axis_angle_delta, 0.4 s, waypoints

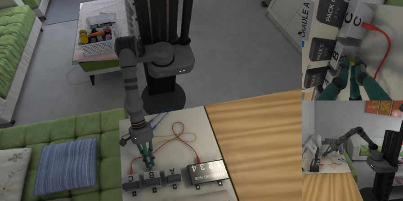R 673 -173 800, 72 7 -69, -26 -90 -36, 13. Base. Camera 790 -115 1582, -50 0 -86, 15 99 -9

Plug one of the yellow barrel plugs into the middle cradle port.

position: 1.4 0.1 0.1; rotation: -0.08 -0.96 -0.26 0.6; gripper: 0.0
base: 0.0 0.0 0.0
